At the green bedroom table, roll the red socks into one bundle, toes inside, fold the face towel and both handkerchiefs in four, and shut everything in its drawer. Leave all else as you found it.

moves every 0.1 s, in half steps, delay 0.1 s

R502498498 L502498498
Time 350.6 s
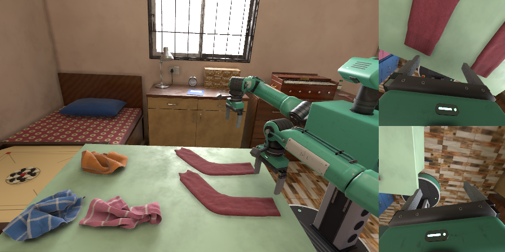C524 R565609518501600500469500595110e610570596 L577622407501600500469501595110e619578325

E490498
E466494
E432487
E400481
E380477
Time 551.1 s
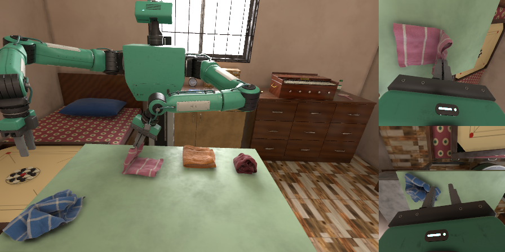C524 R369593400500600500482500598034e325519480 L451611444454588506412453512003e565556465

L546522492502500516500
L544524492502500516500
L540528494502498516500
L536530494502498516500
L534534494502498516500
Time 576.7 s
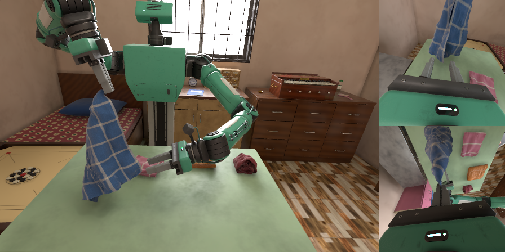C524 R446535386531595500499500600002e376501460 L467593384405531491491500600040e563580472

L458512504
L460512504e474504488
L474508502
hold
hold
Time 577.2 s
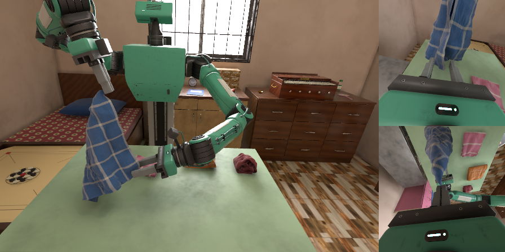C524 R446535386531595500499500600002e376501460 L460596385405531491490500600040e559581470

L502496504500500500486
hold
L500498502
hold
L498498502
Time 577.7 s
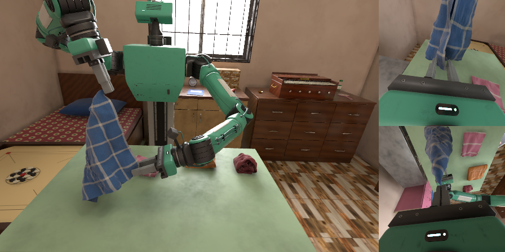C524 R446535386531595500499500600002e376501460 L460596385405531491490500600026e559581470

L498498502500500500486
hold
L500498502500500500496
hold
hold
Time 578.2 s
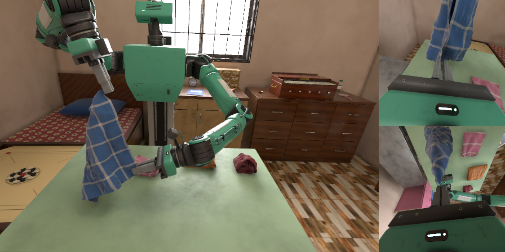C524 R446535386531595500499500600002e376501460 L460596384405531491491500600005e559581470

hold
L500498504498500500495
hold
hold
L498496502
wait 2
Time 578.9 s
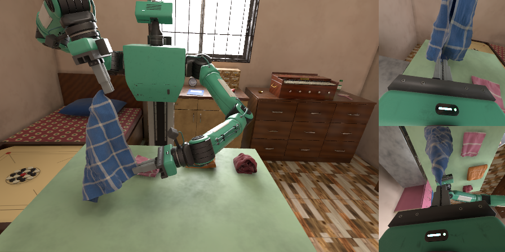C524 R446535386531595500499500600002e376501460 L460596385405531491491500600002e559581471

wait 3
R492496504 L506492504500500496500
R486494506 L514484506502500492500
R482494508 L520476508502502488500
R482494510 L520472510500502488500
R480494512 L522472512500502488500
